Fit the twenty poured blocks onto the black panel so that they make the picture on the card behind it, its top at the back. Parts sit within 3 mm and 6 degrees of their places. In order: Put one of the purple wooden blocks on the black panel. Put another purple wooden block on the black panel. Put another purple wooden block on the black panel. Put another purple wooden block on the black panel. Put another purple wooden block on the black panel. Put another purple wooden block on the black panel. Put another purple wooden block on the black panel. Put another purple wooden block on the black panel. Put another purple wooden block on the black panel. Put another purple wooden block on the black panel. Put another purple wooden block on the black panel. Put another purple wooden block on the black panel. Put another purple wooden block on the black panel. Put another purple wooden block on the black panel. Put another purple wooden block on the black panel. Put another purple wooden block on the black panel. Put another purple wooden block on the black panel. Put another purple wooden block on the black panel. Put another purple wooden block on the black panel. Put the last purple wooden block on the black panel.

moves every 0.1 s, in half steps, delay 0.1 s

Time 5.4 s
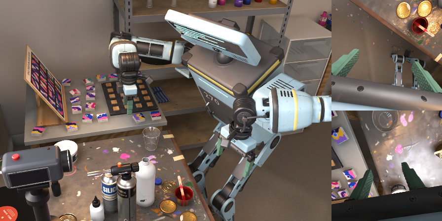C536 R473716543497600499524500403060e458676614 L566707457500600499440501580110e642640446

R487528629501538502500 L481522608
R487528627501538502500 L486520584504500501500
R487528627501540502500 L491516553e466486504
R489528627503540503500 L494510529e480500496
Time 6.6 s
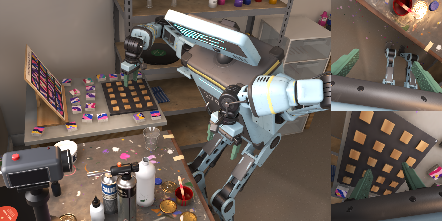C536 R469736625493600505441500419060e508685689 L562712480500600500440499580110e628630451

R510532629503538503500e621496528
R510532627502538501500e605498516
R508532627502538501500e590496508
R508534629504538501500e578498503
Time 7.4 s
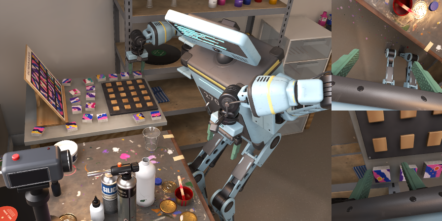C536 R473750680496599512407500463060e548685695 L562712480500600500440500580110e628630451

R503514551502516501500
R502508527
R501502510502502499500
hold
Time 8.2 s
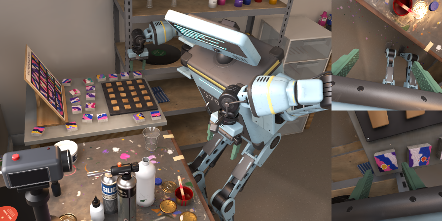C536 R473753690497599513404501473060e550685695 L562712480500600500440500580110e628630451

R498534494
R497540497e496514501
R500534500501500502473
R500520500
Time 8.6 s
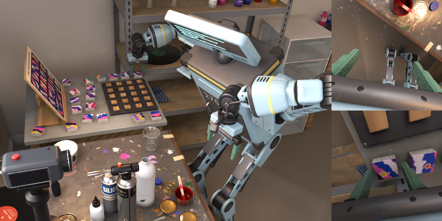C536 R473760689496599514404500473051e549687695 L562712480500600500440500580110e628630451

R500506500500500500500
hold
R500498500
R500476500
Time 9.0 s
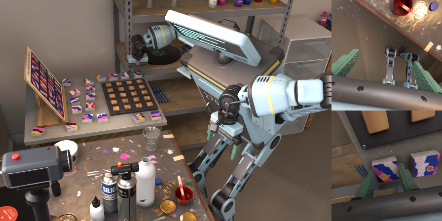C536 R473761689496599514404500473045e549687695 L562712480500600500440500580110e628630451

R499454496500502500500e506488500
R497454482500516500500e498496501
R491468465500536500500
R485484444500558500500
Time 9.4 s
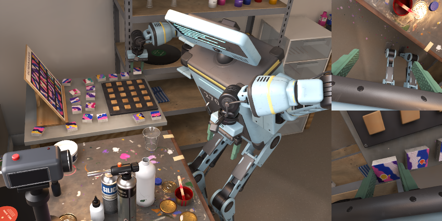C536 R472752686498599514401500486045e548686695 L562712480500600500440500580110e628630451

R481494426500574500500e442506503
R480498416498582501500e433516500
R479498412498586501500e432516498
R480498414498588501500e429514493
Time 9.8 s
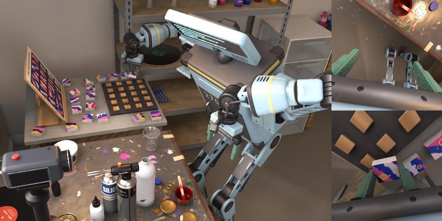C536 R468751671505599513407500535045e538687696 L562712480500600500440500580110e628629451

R477496411500590500500e428512491
R477494411500592500500e427508487
R478496408500594500500e431506486
R476498409499594502500
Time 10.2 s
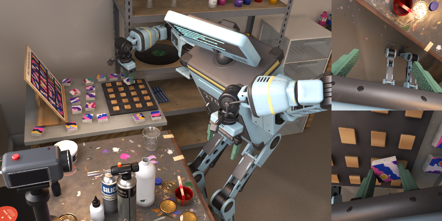C536 R464750652512599507449500586045e522690693 L562712480500600500440500580110e628630451

R478500408499594502500
R478500408498594501500
R477500405498596501500e439498471
R477502405500598500500e441502470
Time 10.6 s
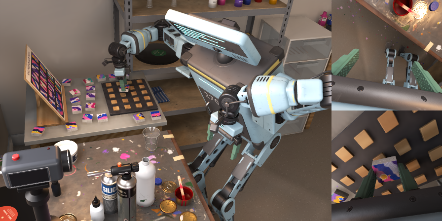C536 R459750632514599497516500599045e508689689 L562712480500600500440500580110e627629451

R478502406500596500500
R478502408498592501500
R480504414498588501500
R480504422498580501500
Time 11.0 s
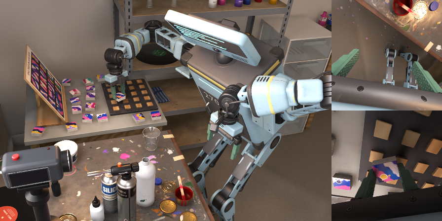C536 R455751612509599489576500565045e495688682 L562712480500600500440500580110e628630451

R483504438500564500500
R490504461500542500500
R496502480498522501500
hold
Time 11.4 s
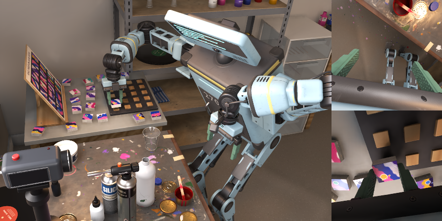C536 R452752600504599487595500530045e487687676 L562712480500600500440500580110e628630451

hold
hold
hold
R502504499
R506508500
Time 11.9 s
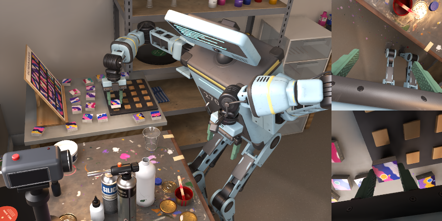C536 R452752600504599486596500528045e487687675 L562712480500600500440500580110e628630451

R506512500
R502514499
R500516500
R498518501
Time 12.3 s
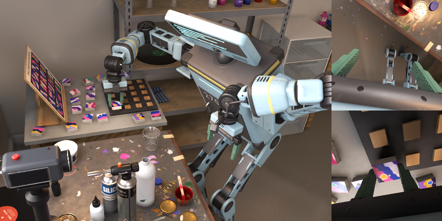C536 R453755600504599486596500528045e487688675 L562712480500600500440500580110e628630451

R500518500
R500516500
R500510500
hold
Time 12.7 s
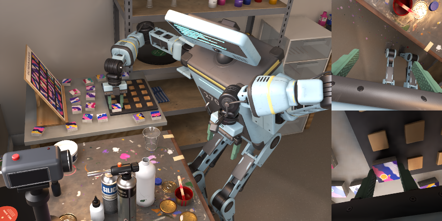C536 R453758600504599486596500528045e486688675 L562712480500600500440500580110e628630451

hold
R500500500
hold
hold
hold
R500500500500500500515
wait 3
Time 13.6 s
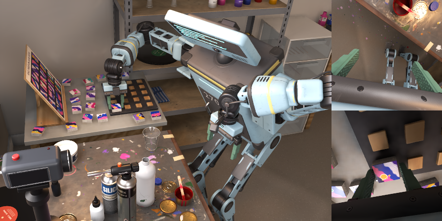C536 R453758600504599486596500528059e486688675 L562712480500600500440500580110e628630451

R500494500
R500480500
R494472500500496500500
R477476501502480501500
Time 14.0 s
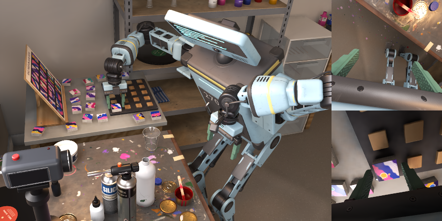C536 R453755600504599486596500529060e487687675 L562712480500600500440500580110e628630451

R453482498504458501500
R424486496507432502500
R405488496507412504500
R398494496506406506500
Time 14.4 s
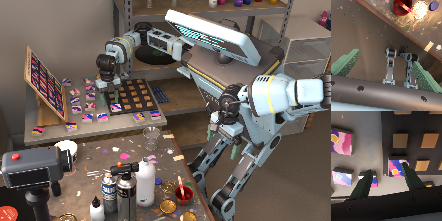C536 R443751600506599490583500556060e481687670 L562712480500600500440500580110e628630451

R398500496505406509500e452492439
R398504496505406509500
R401504497503410510500
R413510497500420508500
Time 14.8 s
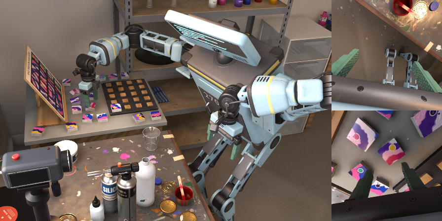C536 R421751598505600498528500596060e470686656 L562712480500600500440500580110e628630451

R427510500500434508500
R451510498500454506500
R472506498499474504500
hold
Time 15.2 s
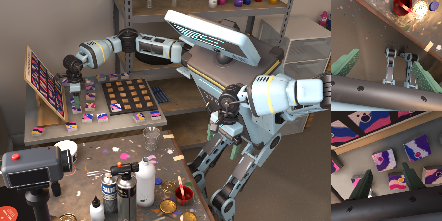C536 R406752598501600500479501598060e465687646 L562712480500600500440500580110e628630451

R496500501501498502500
hold
hold
R501516498
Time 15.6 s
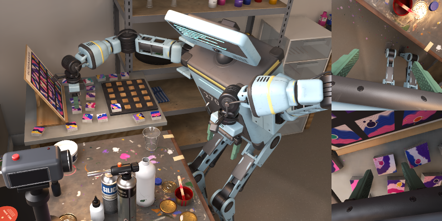C536 R404753597500600500475500597060e465687646 L562712480500600500440500580110e628630451

R500532494
R501538496
R499534498500500500473
R500520500
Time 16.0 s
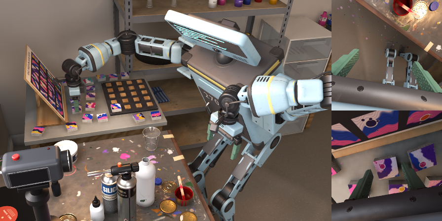C536 R405758597500600500475500597060e464689645 L562712480500600500440500580110e628630451

hold
hold
R500496500
R500476500
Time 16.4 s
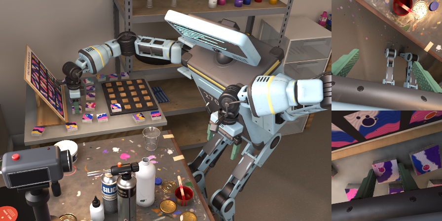C536 R405761597500600500475500597045e464690644 L562712480500600500440500580110e628630451

R502454501
R520454511
R543468524500498500500
R576482544
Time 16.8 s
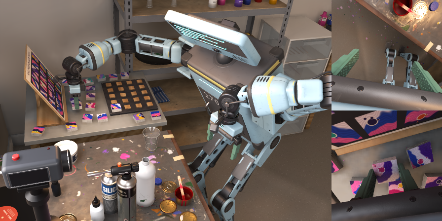C536 R406753597500600500475500597045e465688647 L562712480500600500440500580110e628630451

R602490559
R617492567
R619494568501498498500
R619496568
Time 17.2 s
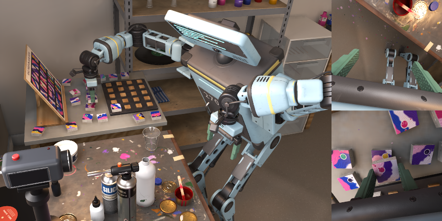C536 R429750611499600500474500597045e483687672 L562712480500600500440500580110e628630451

R619498566e602504580 Le498500501
R621502567499498498500e611508575
R619506566e618508564
R607506561e614504551
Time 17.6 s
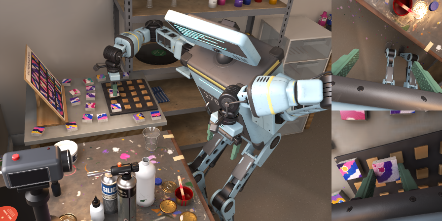C536 R451750624499600500473500596045e500688685 L562712480500600500440500580110e628630451

R589506550e604502539
R561506534
R536506520502498499500
R515502508
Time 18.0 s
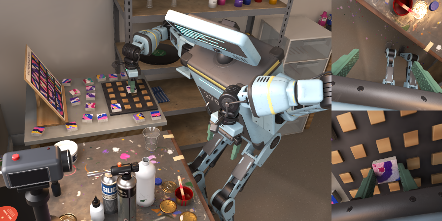C536 R471751635500600499472500596045e523688693 L562712480500600500440500580110e628630451

hold
hold
hold
R501512502500502500500
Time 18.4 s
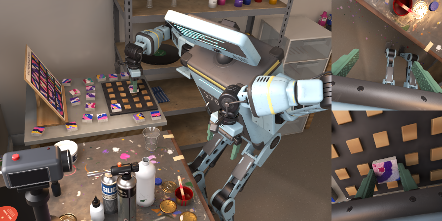C536 R472751635500600500471500596045e523688694 L562712480500600500440500580110e628630451

R501522504
R499522504
R498518501
R500518500
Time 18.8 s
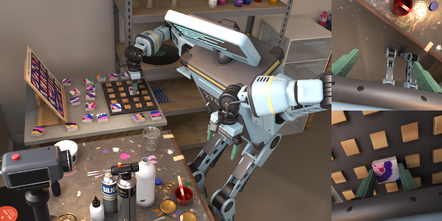C536 R472756636500600500472500596045e523687693 L562712480500600500440500580110e628630451

R500516500
R500510500
hold
hold
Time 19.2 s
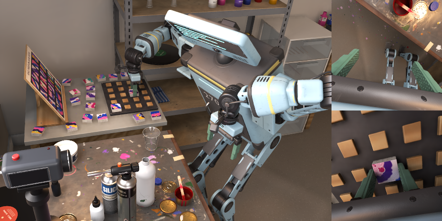C536 R472758636500600500472500596045e522687693 L562712480500600500440500580110e628630451

R500500500
hold
hold
hold
R500500500500500500515
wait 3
R500494500
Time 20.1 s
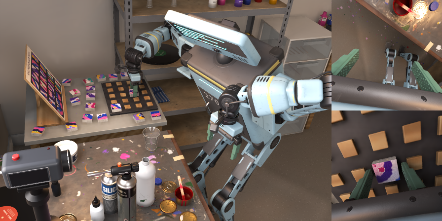C536 R472758636500600500472500596060e522687693 L562712480500600500440500580110e628630451

R500480500
R492472502500494500500
R476476510500480500500
R452482521500460500500
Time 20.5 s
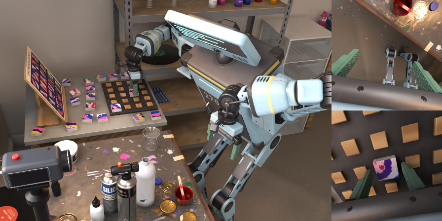C536 R472754636500600500471500596060e523687693 L562712480500600500440500580110e628630451

R425488534500438500500e468504491
R404490542500422500500e457506488
R396492544500416500500e449502484
R396494544502414499500e441498478
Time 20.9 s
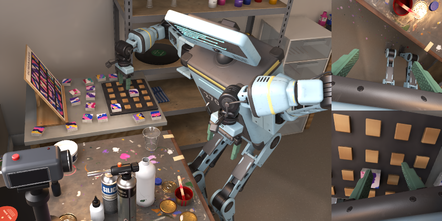C536 R457751642500600499434500575060e516687692 L562712480500600500440500580110e628630451

R398500544502414499500e438502475
R396500544500414500500e437502471
R399504546500416500500
R400506543501416502500
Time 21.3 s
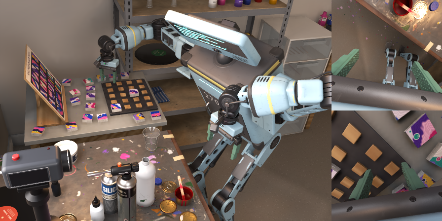C536 R434750652501600499402501521060e503687686 L562712480500600500440500580110e628630451

R404508540501420502500
R410510540502426501500
R426510533502440501500
R452506521502460501500
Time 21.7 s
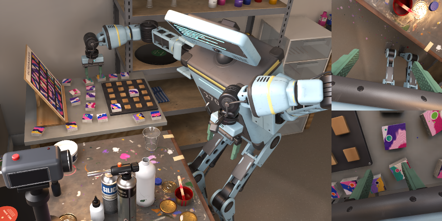C536 R413752660501600499407500464060e488687677 L562712480500600500440500580110e628630451

R476504511501478502500
R491502505
hold
hold
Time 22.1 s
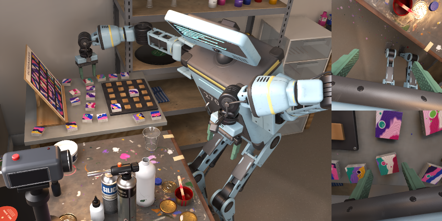C536 R407753663500600499416500446060e483688672 L562712480500600500440500580110e628630451

hold
R498516501
R496532501
R498538501
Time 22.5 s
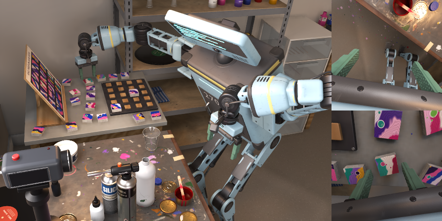C536 R406756663500600500416500446060e482688671 L562712480500600500440500580110e628630451

R498532499500498500473
R500520500
hold
hold
